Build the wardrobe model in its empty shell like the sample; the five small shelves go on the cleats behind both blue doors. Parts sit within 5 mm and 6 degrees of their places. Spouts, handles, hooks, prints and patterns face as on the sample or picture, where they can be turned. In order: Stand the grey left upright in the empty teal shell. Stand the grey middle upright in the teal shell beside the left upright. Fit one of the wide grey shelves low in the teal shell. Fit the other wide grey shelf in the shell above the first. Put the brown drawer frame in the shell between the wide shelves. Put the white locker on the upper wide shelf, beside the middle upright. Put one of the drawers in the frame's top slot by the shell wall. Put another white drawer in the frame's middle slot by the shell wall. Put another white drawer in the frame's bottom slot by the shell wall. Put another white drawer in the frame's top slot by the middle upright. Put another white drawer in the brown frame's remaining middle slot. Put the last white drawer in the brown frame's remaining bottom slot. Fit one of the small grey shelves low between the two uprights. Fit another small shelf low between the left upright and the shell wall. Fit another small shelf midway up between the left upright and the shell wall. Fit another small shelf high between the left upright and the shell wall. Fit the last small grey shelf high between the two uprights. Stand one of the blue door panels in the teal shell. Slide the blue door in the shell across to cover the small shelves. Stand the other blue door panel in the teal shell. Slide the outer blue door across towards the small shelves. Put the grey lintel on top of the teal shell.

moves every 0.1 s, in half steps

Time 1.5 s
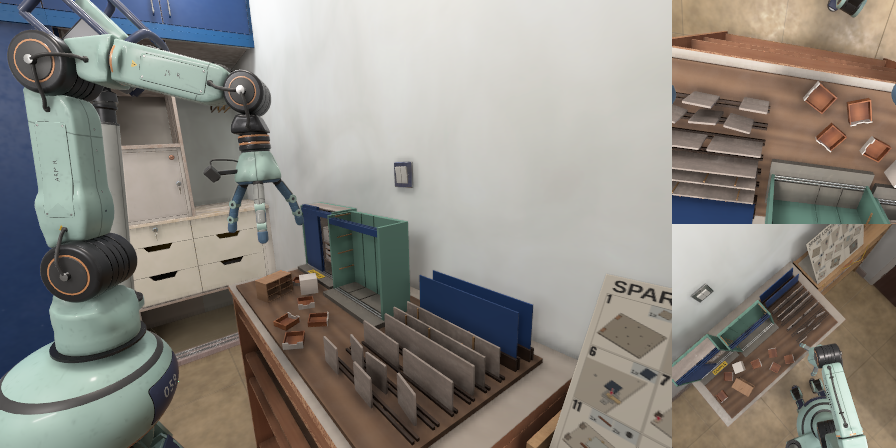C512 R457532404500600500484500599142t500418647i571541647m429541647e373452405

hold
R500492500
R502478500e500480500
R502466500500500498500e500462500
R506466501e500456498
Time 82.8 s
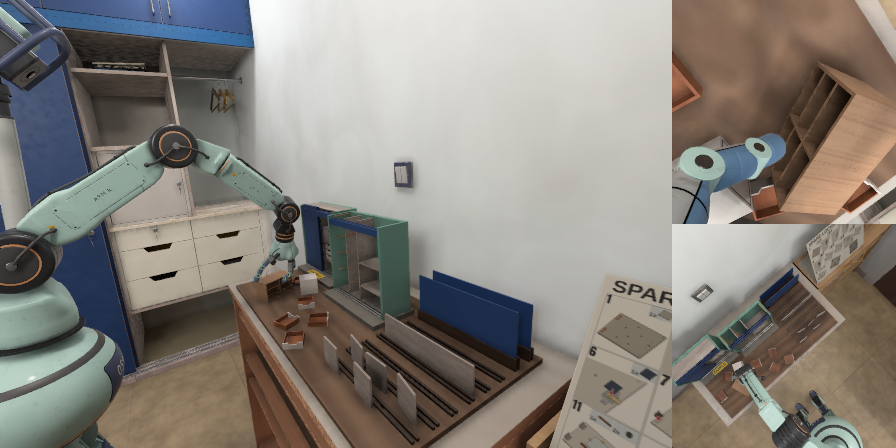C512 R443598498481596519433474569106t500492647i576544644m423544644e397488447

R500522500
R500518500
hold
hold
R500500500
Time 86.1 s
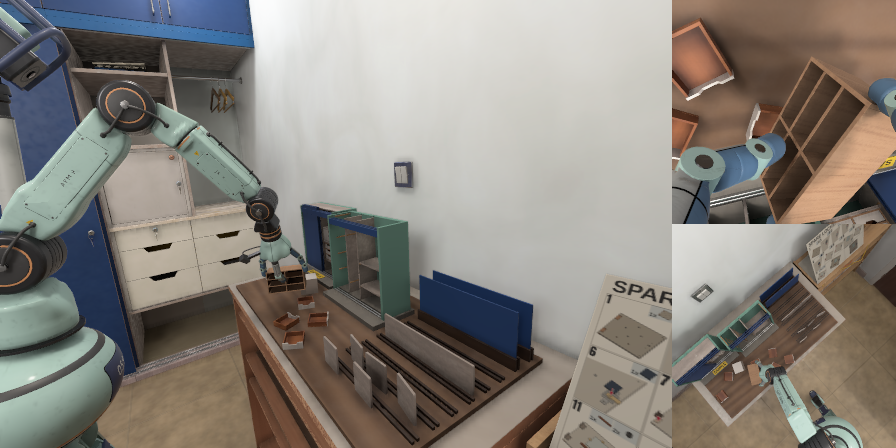C512 R449586471506594534505466594083t500492647i564530649m436531650e388467426

R527498460506542499500
R531498461506544499500
R534498465506544499500
R536498466506544499500
R538498468504542499500
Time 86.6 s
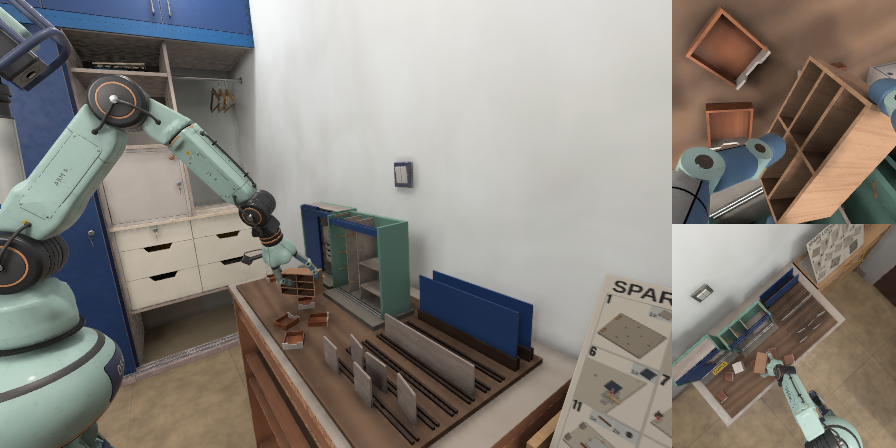C512 R458585461521592534541461582083t500492647i564530649m436531650e388466421

R540498467504542499500
R543498471506542499500
R547498472505544497500
R552498473505544497500
R553496477506544499500
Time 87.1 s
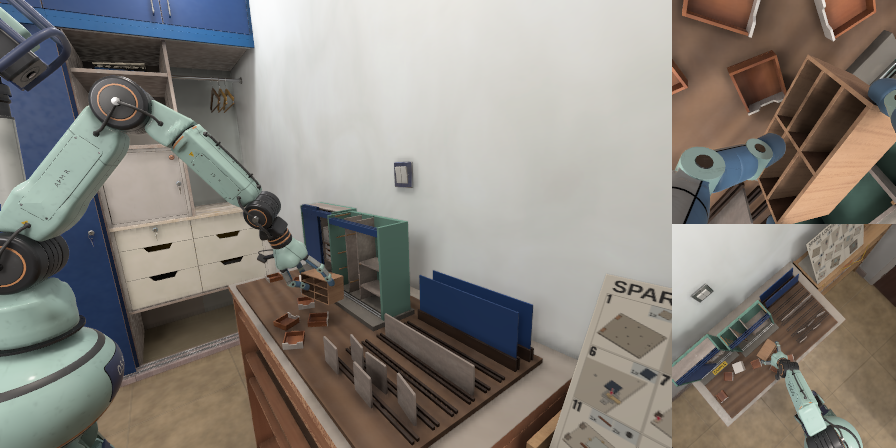C512 R471585452534590526570457558083t500492647i564530649m436531650e391467420

R555496481506544499500
R558496484506540499500
R556498493504532499500
R551502502502522498500
R541504512502512498500
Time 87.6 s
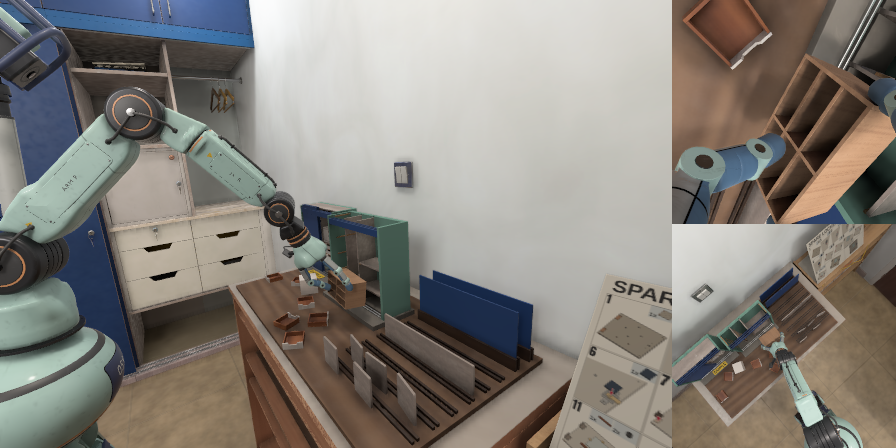C512 R486585449541590517584455531083t500492647i564530649m436531650e396473421

R529504514
R515502511
hold
hold
hold
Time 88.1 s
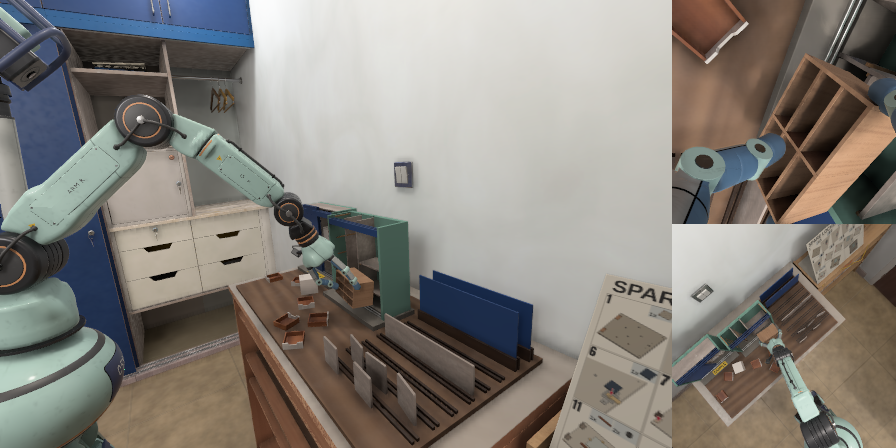C512 R490585451542589517585455529083t500492647i564530649m436531650e399476422

Rt500504500i502508498m497508498
Rt500505498i497505500m501506500
Rt500510494i488499502m511499502
Rt500515490i475488502m524488503
Rt500514491i476486501m525486502
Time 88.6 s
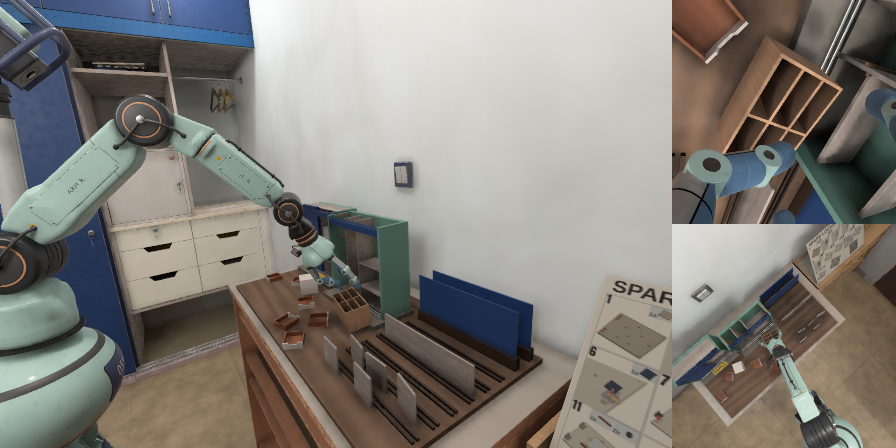C512 R490585451542589517584455529069t500502641i553531651m445531652e399476422

Rt500494505i509505496m490506495
Ri511506496m485509495
Ri509505496m485509495
Ri503502498
Ri498499499m500500499
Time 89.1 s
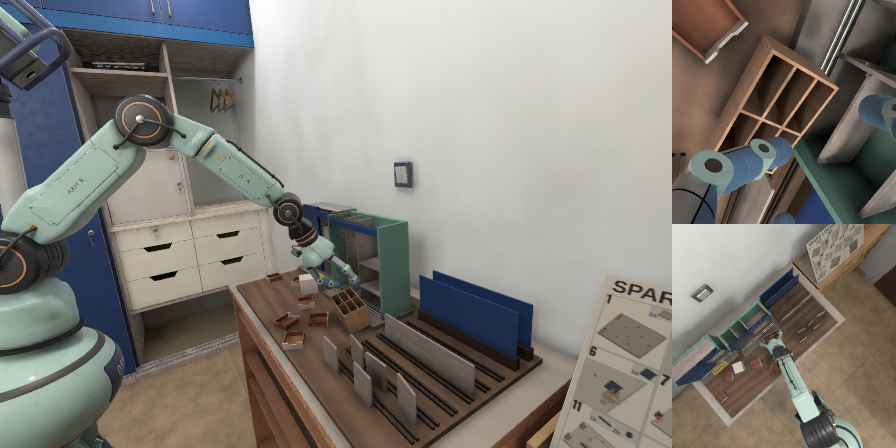C512 R490585451542589517584455529072t500497646i553530647m441534647e399476422

Ri497498499m502499499
Ri497498499m503498499
Ri496498500m503498500
Ri495497500m504498500
Rm505497500
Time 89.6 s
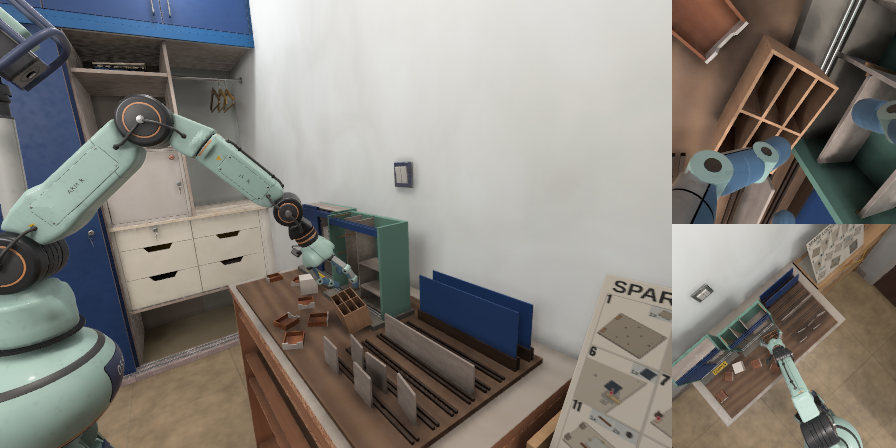C512 R490585451542589517584455529065t500496646i548527646m445532647e399476422

Ri495498500m504498500
Ri495498500m504498500
Ri495497500m504498500
Ri496497500m504498500
Ri496497500m504497500
Ri496497500m504497500
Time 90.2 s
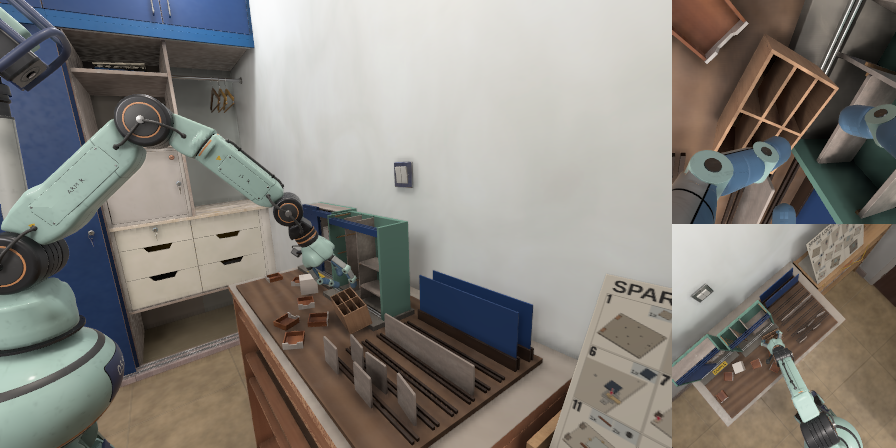C512 R490585451542589517584455529055t500496646i541523646m452528647e399476422

Ri496498500m504497500
Ri496498500m504498500
Ri496498500m505498500
Ri496498500m505498500
Ri496498500m504498500
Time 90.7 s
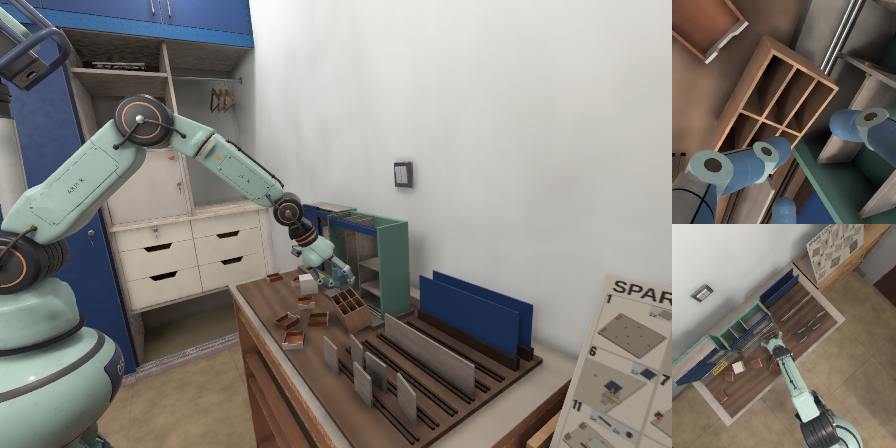C512 R490585451542589517584455529046t500496646i536520646m458525647e399476422

Ri496498500m504497500
Ri496498500m504497500
Ri496498500m504497500
Ri496498500m504498500
Ri496498500m504498500
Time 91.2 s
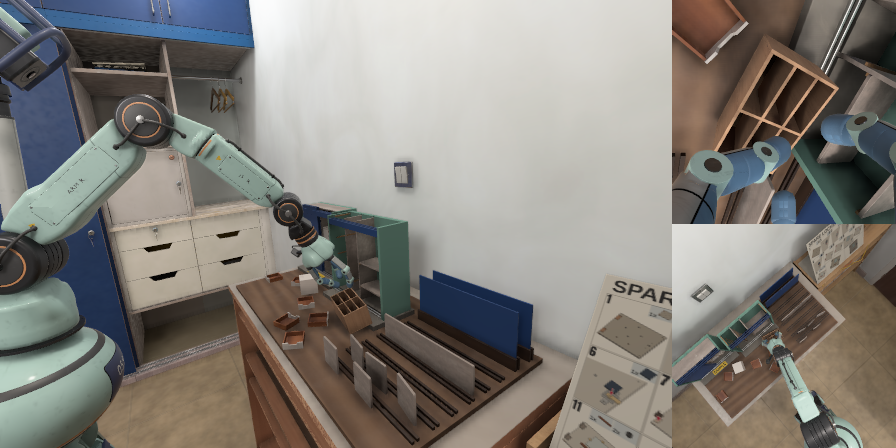C512 R490585451542589517584455529038t500496646i530518646m463521647e399476422

Ri496498500m504498500
Ri496497500m504498500
Ri496497500m504498500
Ri496497500m505498500
Ri496498500m505497500
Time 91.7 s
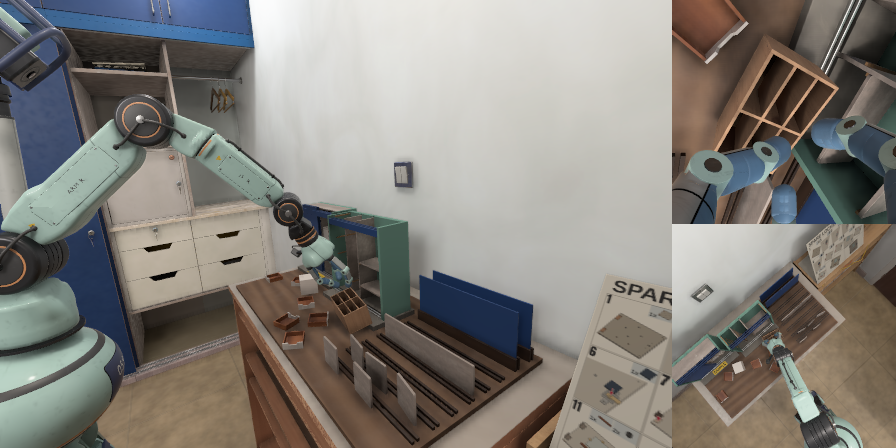C512 R490585451542589517584455529030t500496646i525514646m468518647e399476422

Ri496498500m504497500
Ri496498500m504497500
Ri496498500m504497500
Ri496498500m505498500
Ri496498500m505498500
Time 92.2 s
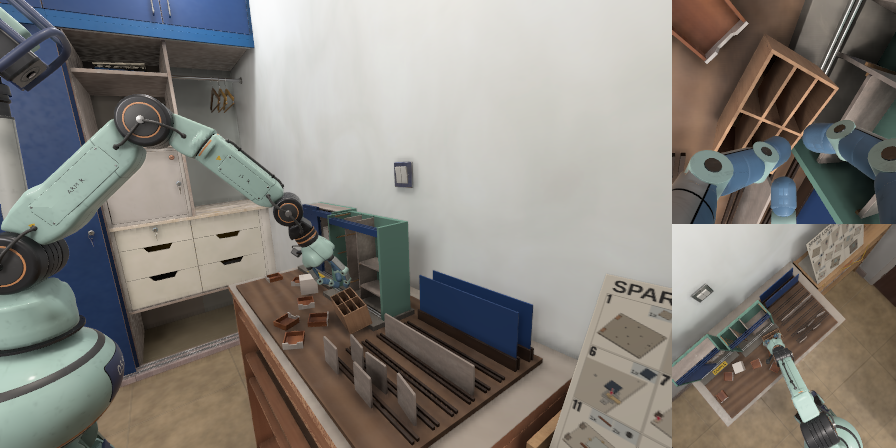C512 R490585451542589517584455529020t500496646i519511647m475514647e399476422

Ri496498500m505498500
Ri496498500m504497500
Ri496497500m504497500
Ri496497500m504497500
Ri496497500m505497500
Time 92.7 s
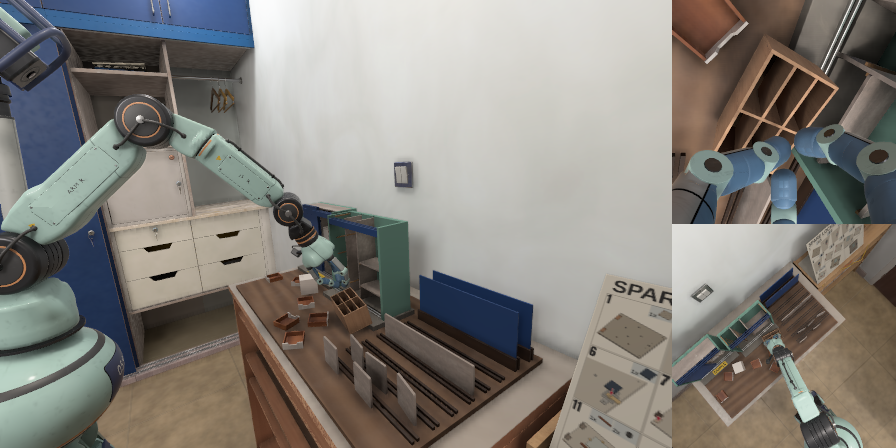C512 R490585451542589517584455529012t500496646i514508647m481511647e399476422

Ri495498500m505497500
Ri495498500m505497500
Ri495497500m505497500
Ri495497500m505497500
Ri494496499m505497500
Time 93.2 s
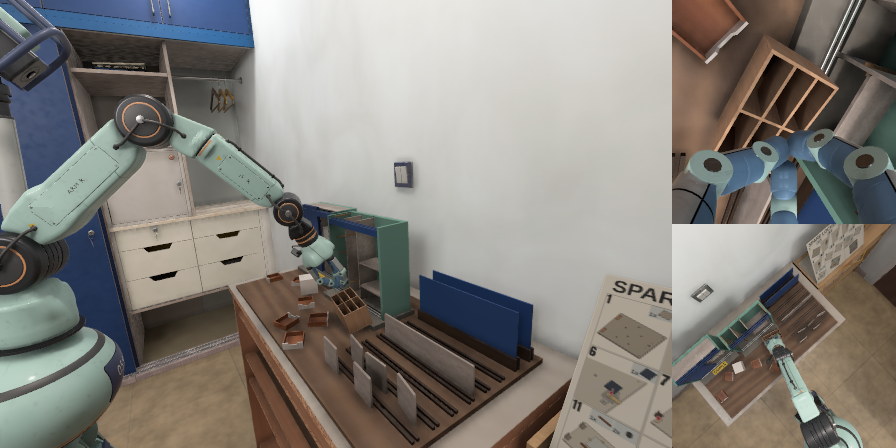C512 R490585451542589517584455529003t500496647i509505648m488507647e399476422

Rm505497500
Rm505497500
Rm506497499
Rt500503499i495497497m503498498
R502500500500500498500t500505497i492496495m506497496
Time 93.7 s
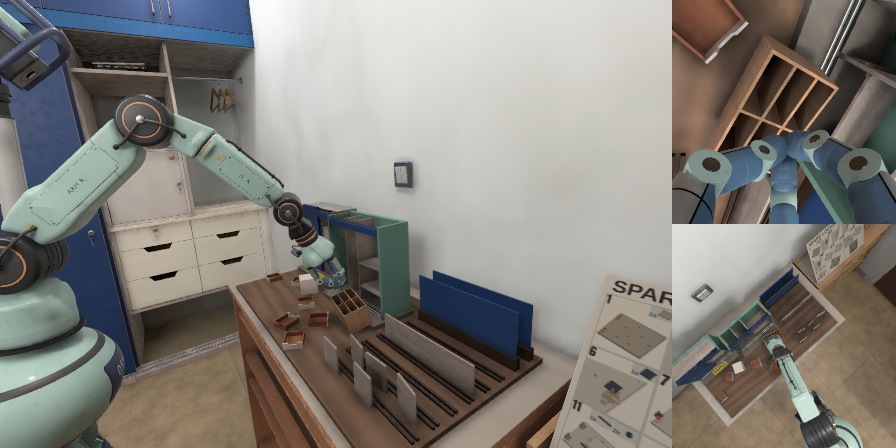C512 R490585451542589517584455529000t500494647i508504648m492505648e399476422

R506502501502498491500
R511504504505496485500i492496496
R513504505504496481500t500504498
R513504504504498481500
R508504500504500487500i493496496
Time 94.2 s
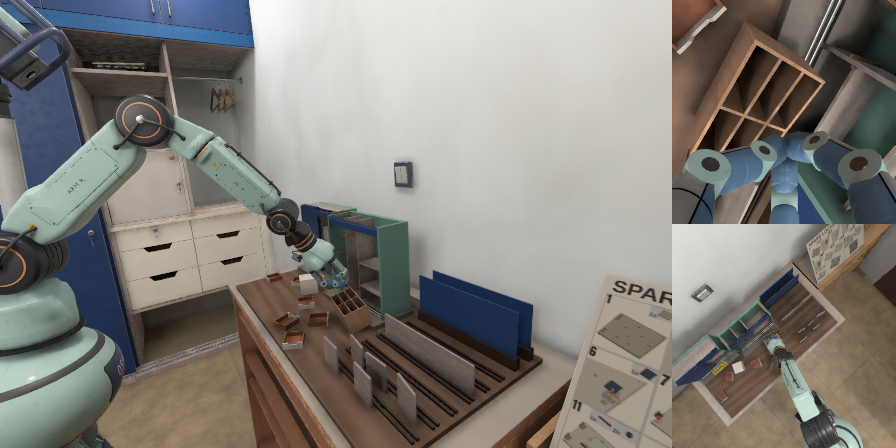C512 R493586452553582521577443529000t500495647i507504648m492505647e399476422

R504502499501500494500i493497496
Rt500504498
Rt500503498
R500500500t500498499i499500498m499501499
Rt500496500i506504500m495503500
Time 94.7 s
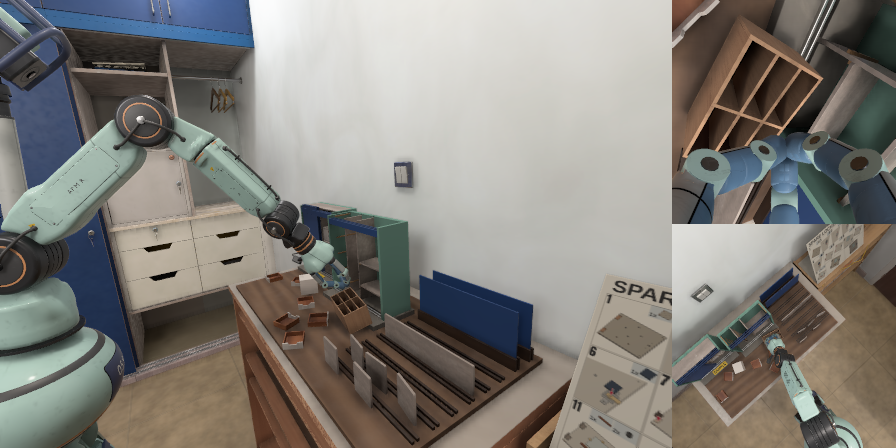C512 R494586452555581521575441529000t500494647i507504647m492505647e399476422

Rt500497500m495503500
Ri512507504m488507504
Rt500501500i512506504m489506504
Rt500501500i512506504m488506504
Ri512506503m488507503
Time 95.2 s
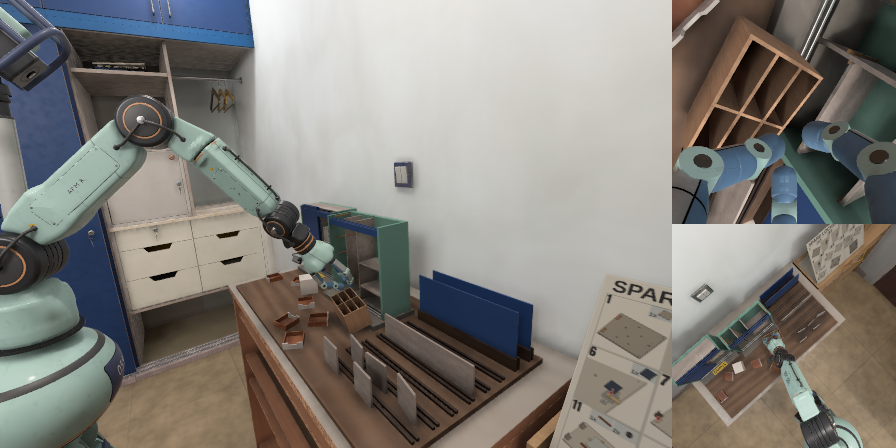C512 R494586452555581521575441529021t500492647i521512651m479512650e399476422

Ri512507502m488507502
Ri512507502m488507502
Ri512507501m488507501
Ri512507501m488507501
Ri512507500m488507500
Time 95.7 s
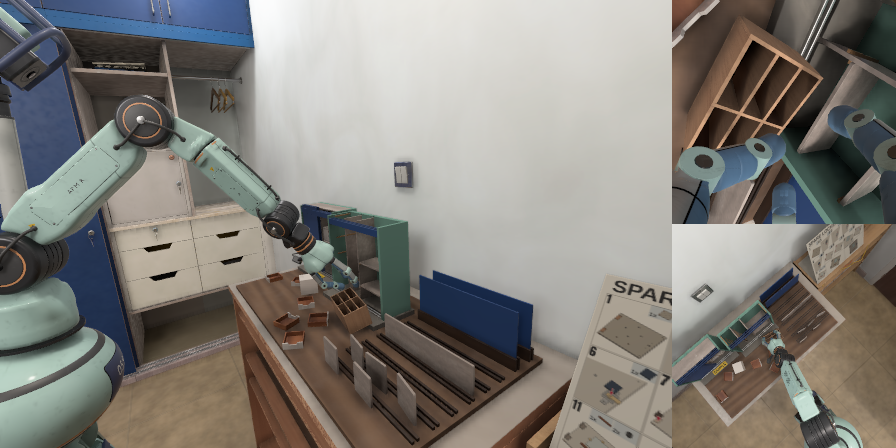C512 R494586452555581521575441529047t500492646i538522654m462522653e399476422

Ri512507499m488507499
Ri522513496m478513496
R500500500498500502500i522513495m478513495
R500500500499500506500i522513493m478513493
R500502502496500513500i518510492m482510493
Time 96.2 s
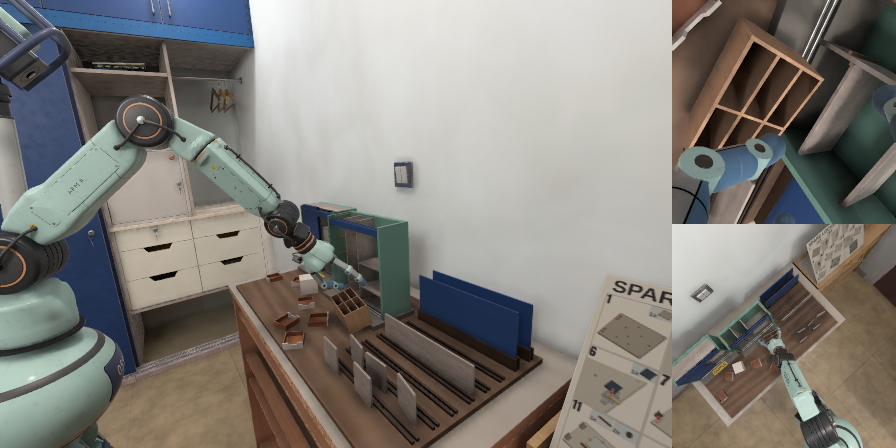C512 R494586452553582521577443529088t500492647i565537650m436537649e399476422

R502504500494500522500
R504506497490500533500
R507506495488502541500
R507508495485502546500i501501500
R505508495485502548500
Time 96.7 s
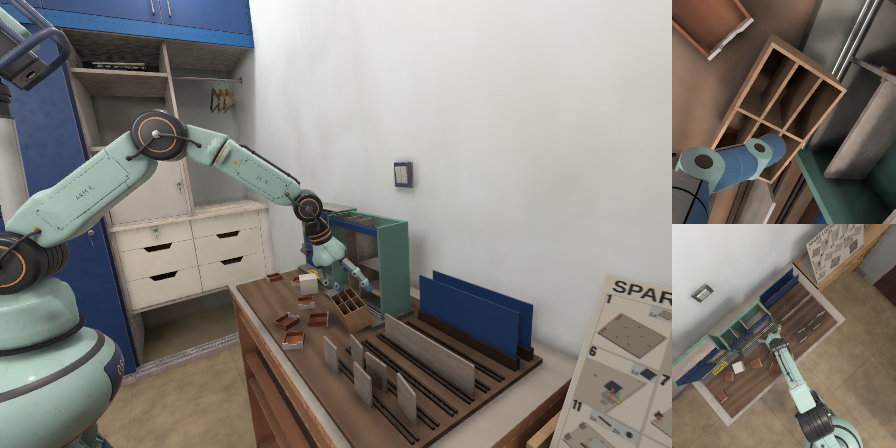C512 R494588451525596512590472533106t500492646i576544644m424544644e406485424

R505508495487500547500
R505508495489500545500
R504506497489500537500
R502504498491502526500
R500504500497500515500
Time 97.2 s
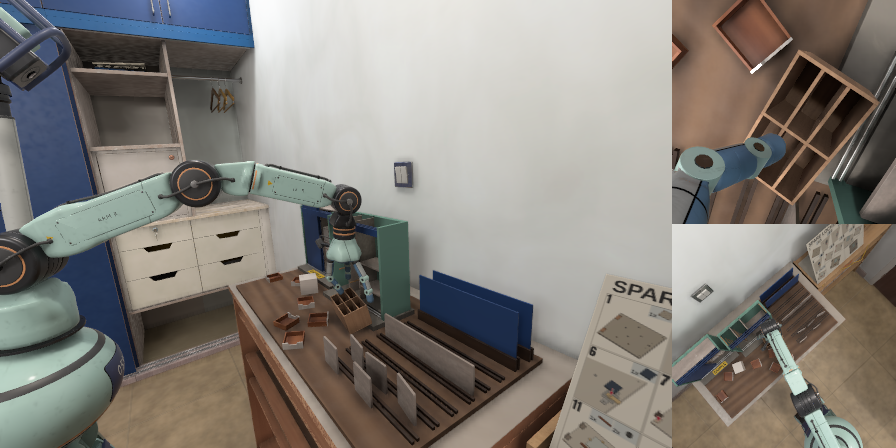C512 R494590450490599502594509533106t500492646i576544644m424544644e418511426

R500502500
R500498500500500500500
hold
hold
R498508500
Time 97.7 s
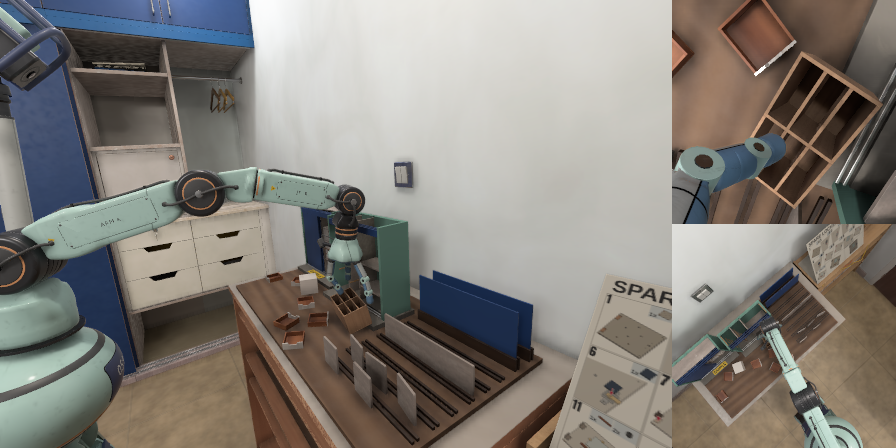C512 R494590450488599502594511533106t500492646i576544644m424544644e419514426

R496518501
R496524501
R498524502
R498522502
R498518500
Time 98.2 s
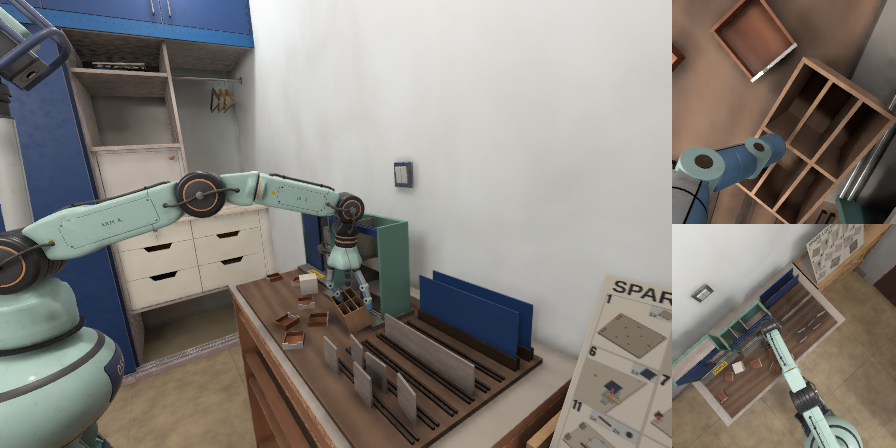C512 R493595450487599502594511533106t500492646i576544644m424544644e419515427

R498510500
hold
R500500500
hold
Ri499499500m502499501
Ri495497501m508496502
Ri484491506m520489507
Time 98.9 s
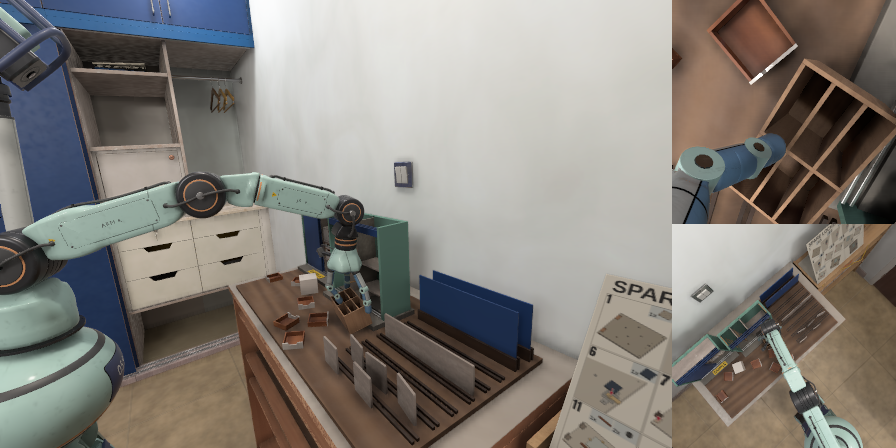C512 R493597450488599502594511533100t500492646i573542645m429541645e419515427

Ri478487507m522487507
Ri478487506m522487505
Ri477488504m523488503
Ri476492504m524491503
Ri477495503m523494503
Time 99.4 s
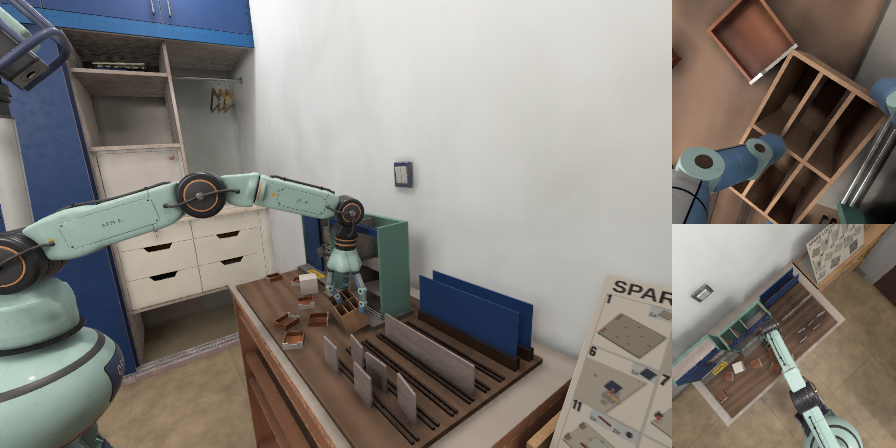C512 R493597450488599501594511533083t500492647i564531649m437530649e419515427

Ri477497503m523496503
Rm523497503
hold
Ri478496503
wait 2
R500496500
R500492500
R498484498
R493478497
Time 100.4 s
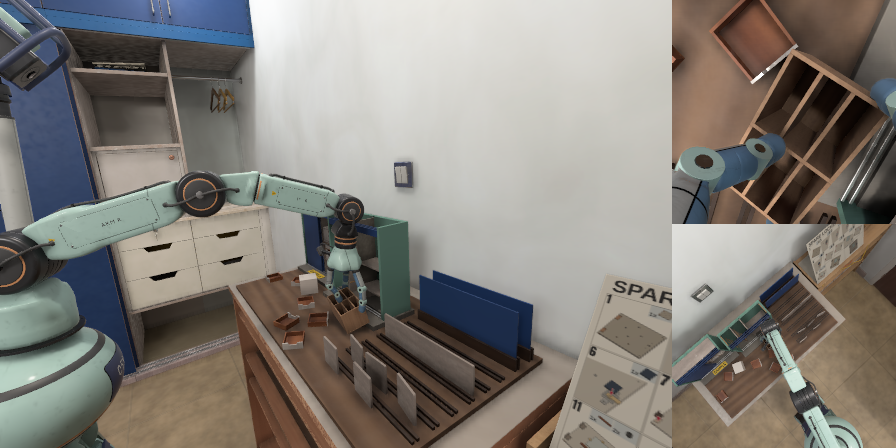C512 R493595450488599502594511533083t500492647i564531649m437530649e419514427

R486468493
R479460488
R474458485
R472456481
R474452483
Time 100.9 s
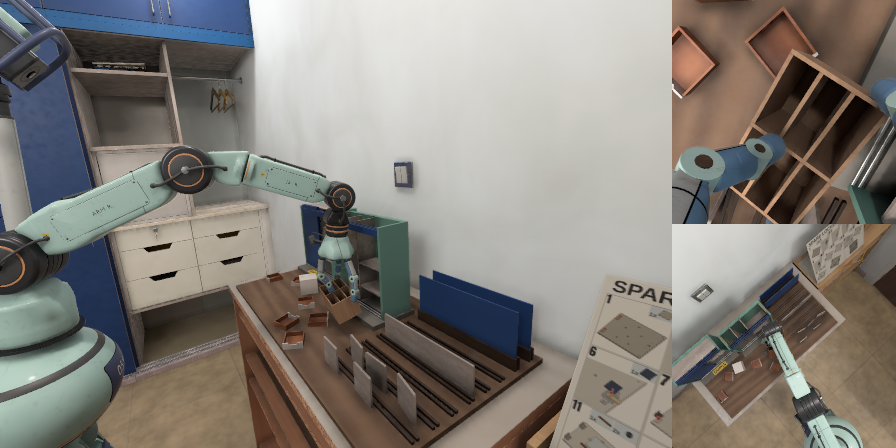C512 R487585447488599502594511533083t500492647i564531649m437530649e414500425

R476448484
R482450489
R491452494
R497466496
hold
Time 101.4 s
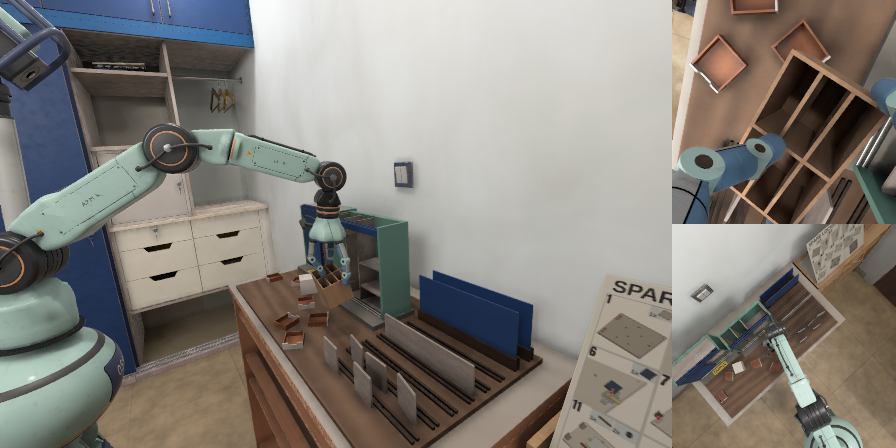C512 R483573444488599502594511533083t500492647i564531649m437530649e410490423

hold
R500500502
hold
hold
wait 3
B500503500
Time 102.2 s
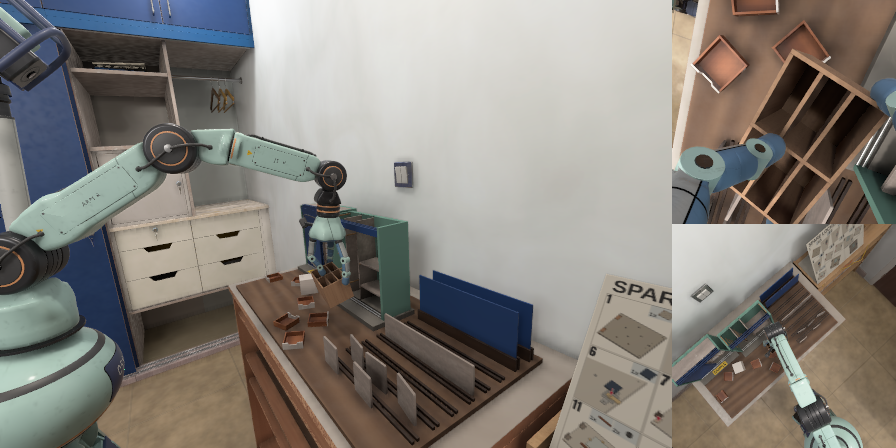C512 R483573444487599502594511533083t500492647i564531649m437530649e410490423

B500509500
B500514500
B500519500
B500524499
R500498502 B499528499
